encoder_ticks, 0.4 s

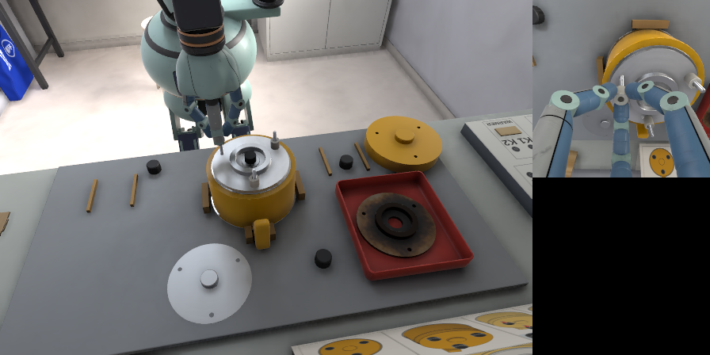R joints -4 19 110 -1 42 -55, 441 34 154, 1 0 -100, 50 87 0, 11, tips 0 -14 147, 11 7 147, -12 7 146. Torso joints 273. Base. Camera 881 52 518, -66 9 -74, 16 99 -2
1998,2266,3300,2036,2531,1422,11,0,-14,147,11,7,147,-12,7,146,273,0,0,2048

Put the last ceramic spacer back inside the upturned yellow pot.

1998,2279,3305,2036,2513,1423,0,0,-6,143,4,1,143,-5,3,143,273,0,0,2048
